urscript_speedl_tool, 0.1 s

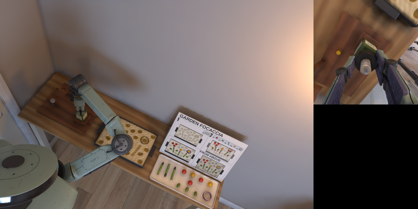R -179 1248 694, 0 100 0, 16 0 -99, 40. Base. Camera 1397, 17 84 52, 98 -20 0

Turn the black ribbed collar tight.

speedl(in_tool([0.000, 0.000, 0.000, -0.01, -0.01, 0.50]), a=5)
rq_move(182)
set_base([0.000, 0.000, 0.00])
